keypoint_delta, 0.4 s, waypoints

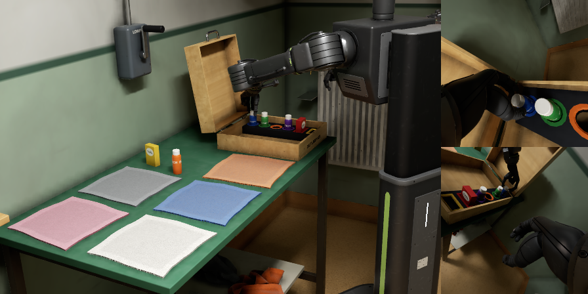R 448 550 2232, 0 100 0, -97 0 25, 37, tips 13 14 105, 20 64 106, 5 65 106, -9 34 55, -18 33 50. L 107 624 2186, 0 100 0, 27 0 -96, 35, tips 13 -15 105, 20 -63 105, 5 -63 105, -8 -34 54, -18 -32 48. Base. Camera 1532, -1 33 94, 100 4 0

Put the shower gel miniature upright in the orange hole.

R500500500504500499496500501t500500500i500500500m500500500r500500500l500500500 L500493500500501495498501503t500500500i500500500m500500500r500500502l500500502 B500500500
